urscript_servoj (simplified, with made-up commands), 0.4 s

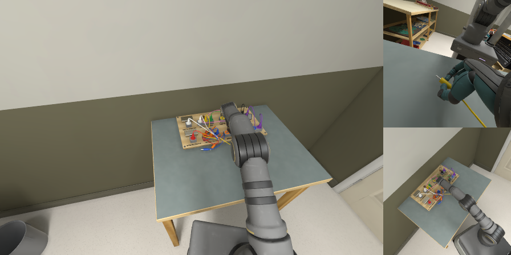R joints -15 58 -10 58 -11 105 -166, 485 -16 50, 2 -46 -89, -100 -5 0, 3, tips 15 25 91, 16 45 92, 5 37 52. Torso joints 540. Base. Camera 21 172 655, 69 10 -71, 15 -99 0
servoj([-0.2552, 1.0051, -0.1786, 1.0201, -0.1951, 1.8257, -2.9030])
rq_move(245)
set_thumb([0.015, 0.025, 0.091])
set_index([0.016, 0.045, 0.092])
set_middle([0.005, 0.037, 0.052])
set_torso([0.540])
set_base([0.000, 0.000, 0.0000])

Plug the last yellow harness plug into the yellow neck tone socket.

servoj([-0.2666, 1.0003, -0.1916, 1.0381, -0.2099, 1.8107, -2.9092])
rq_move(255)
set_thumb([0.016, 0.036, 0.086])
set_index([0.018, 0.035, 0.085])
set_middle([0.005, 0.038, 0.052])
